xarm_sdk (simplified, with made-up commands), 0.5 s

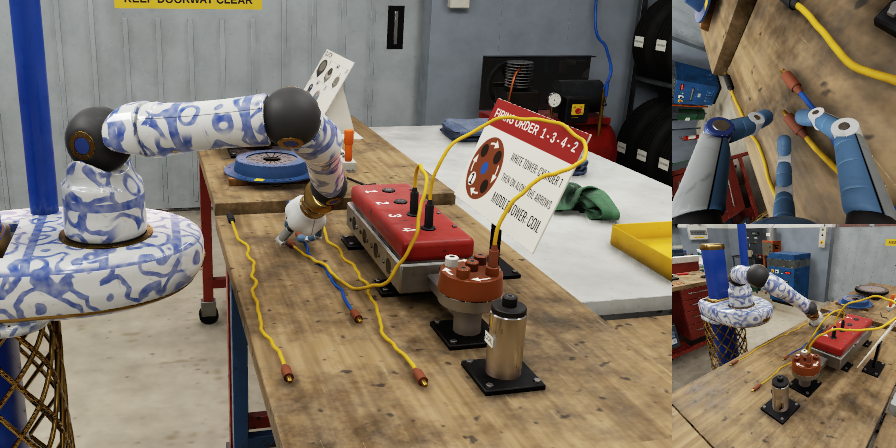R 440 291 854, -17 75 -64, 13 -63 -77, 30, tips 0 -23 147, 20 12 147, -20 12 147. Base. Camera 150 -1378 1437, 22 92 -31, 97 -22 2
arm.set_servo_cartesian([440.1, 290.7, 854.3, -130.0, 0.4, 12.1])
arm.set_gripper_position(182)
arm.move_thumb(0.0, -23.1, 146.7)
arm.move_index(20.1, 11.7, 146.7)
arm.move_middle(-20.0, 11.9, 146.7)
base.move(0.0, 0.0, 0.0)

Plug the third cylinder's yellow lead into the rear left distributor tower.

arm.set_servo_cartesian([426.3, 288.1, 832.1, -130.0, 0.4, 12.5])
arm.set_gripper_position(175)
arm.move_thumb(0.0, -22.0, 146.7)
arm.move_index(19.4, 11.3, 146.6)
arm.move_middle(-19.9, 11.5, 146.2)
base.move(0.1, 0.0, 0.0)
